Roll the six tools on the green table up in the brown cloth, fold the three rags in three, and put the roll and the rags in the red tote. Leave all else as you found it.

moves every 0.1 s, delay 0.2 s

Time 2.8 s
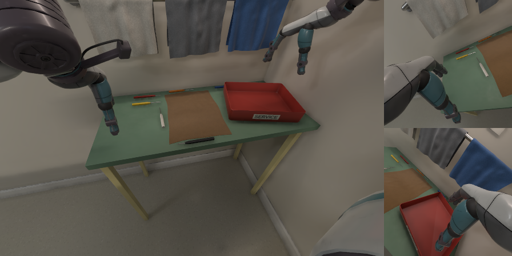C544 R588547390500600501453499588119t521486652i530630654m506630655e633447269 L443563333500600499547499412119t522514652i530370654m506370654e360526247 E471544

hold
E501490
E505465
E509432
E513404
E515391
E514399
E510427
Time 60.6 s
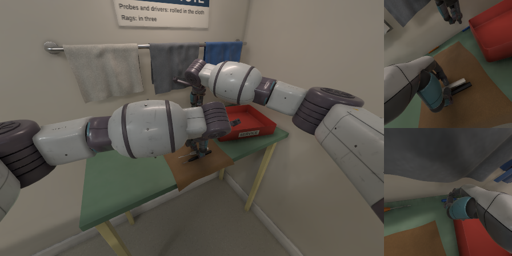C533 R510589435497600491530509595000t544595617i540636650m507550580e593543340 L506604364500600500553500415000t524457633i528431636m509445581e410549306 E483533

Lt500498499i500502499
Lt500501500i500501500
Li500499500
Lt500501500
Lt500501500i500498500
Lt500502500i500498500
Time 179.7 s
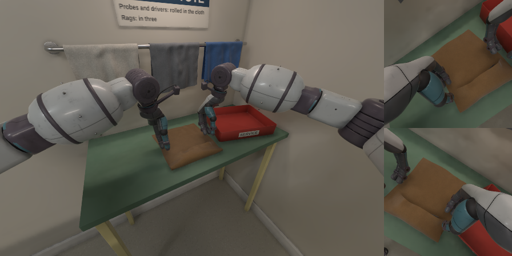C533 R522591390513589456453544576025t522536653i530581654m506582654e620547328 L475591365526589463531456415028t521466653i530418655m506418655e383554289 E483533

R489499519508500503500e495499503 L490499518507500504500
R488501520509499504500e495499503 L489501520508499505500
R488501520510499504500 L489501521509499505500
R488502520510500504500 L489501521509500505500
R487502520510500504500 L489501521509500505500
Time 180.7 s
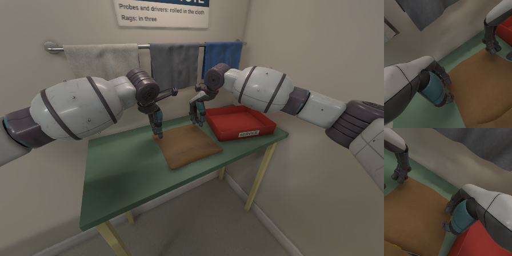C533 R510591411501598483449516584028t521534653i530582655m506582654e615549331 L464591386512599489536485408028t521466653i530418655m506418655e383550290 E483533

R489505517508500504500 L490504517508499504500
R491507515506500503500 L492506515505500503500
R493508512504500502500 L494508513503500502500e500500500
R495509510 L495509510
R496510508 L496509507
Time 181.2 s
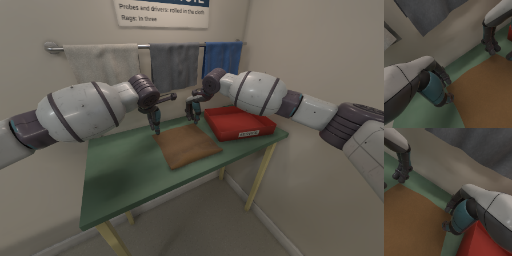C533 R505594421496600496447502585028t521534653i530582655m506582654e612551332 L459593396505600501537499407028t521466653i530418655m506418655e383551290 E483533

R497508506 L497508505
R497506504 L497506505501500500500
R499503503 L498503503
L499502501
R500500500
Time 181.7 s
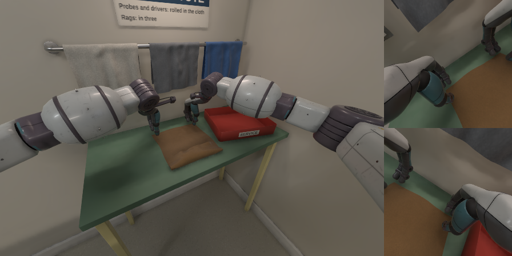C533 R503598424496600497447501585028t521534653i530582655m506582654e609554333 L457597399505600502537500407028t521466653i530418655m506418655e384552290 E483533

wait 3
R500501500
R501501499501500499500 L501501499
R501502498502499499500 L502503498500501501500
R501503498502499499500 L502504497500502503500
R501505497502498499500 L503505497501502503500
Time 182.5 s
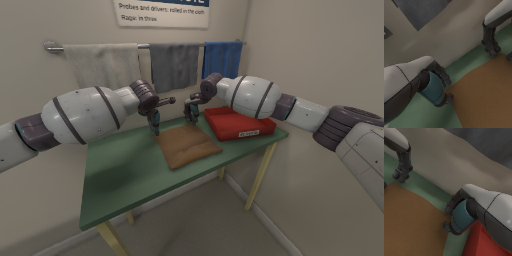C533 R503598424496600498447500585028t521534653i530582655m506582654e609554333 L458598399505600502537500407028t521466653i530418655m506418655e384552290 E483533

R502506496503498499500 L503505497501501503500
R502506497 L502506497501501502500
R501505498501499499500 L502505498500501502500
R500505499501499499500 L501506499
R500505499 L501505500
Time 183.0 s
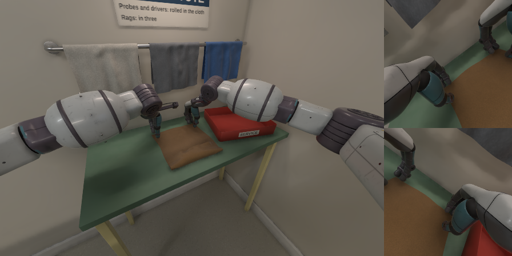C533 R504600423498600502445497584028t521534653i530582655m506582654e611555332 L458600398500600503535503406028t521466653i530418655m506418655e384553290 E483533

R500505500 L500505500
R500504500 L500504500
R500504500 L500504500
L500503500
R500504500
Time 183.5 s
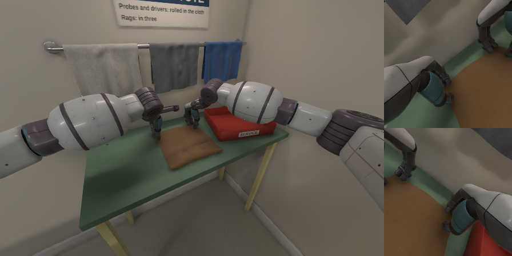C533 R504603423499600502445497583027t521534653i530582655m506582654e611556332 L459603397499600503534503406028t521466653i530418655m506418655e385554291 E483533

Rt501499501
hold
Rt501498501
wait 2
Rt500503500i500496500m500497500 Lt500498500i500505500m500504500
Rt500505500i500494500m500495500 Lt500496500i500506500m500505500
Ri500494500m500495500 Lt500496500i500507500m500506500
Rt501506500i500494500m500495500 Lt500496500i500507500m500506500
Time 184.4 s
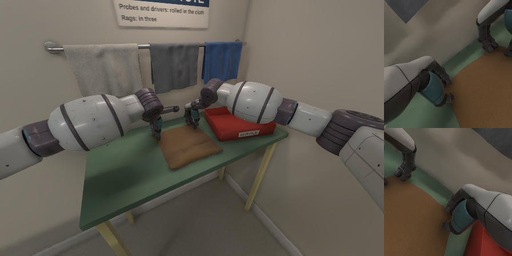C533 R504603423499600502445497583024t521535653i530580655m506581654e611556332 L459603398499600503534503406024t521465653i530421655m506420655e385554291 E483533

Rt501506500i500494500m500495500 Lt500496500i500507500m500506500
Rt500506500i500494500m500495500 Lt500496500i500507499m500506499
Rt500507500i500494500m500495500 Lt500495500i500507499m500506499
Rt500508499i500494500m500495500 Lt500495500i500506500m500505500
Rt500508499i500493500m500495500 Lt500495500i500505500m500504500
